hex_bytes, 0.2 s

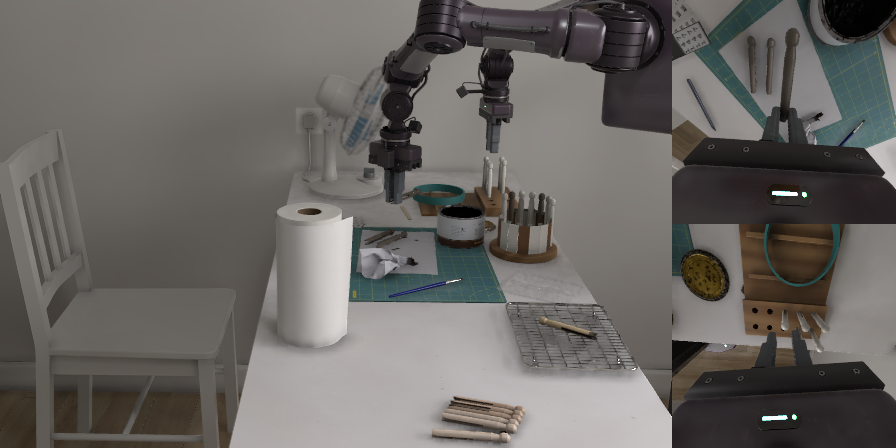R 406 528 2303, 0 100 0, -16 0 99, 21. L 131 560 1940, 0 100 0, 78 0 -63, 11. Base. Camera 687, 0 31 95, 100 0 0

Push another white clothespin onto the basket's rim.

80880788A8017FF847CE2800800800800800800FEF800800800
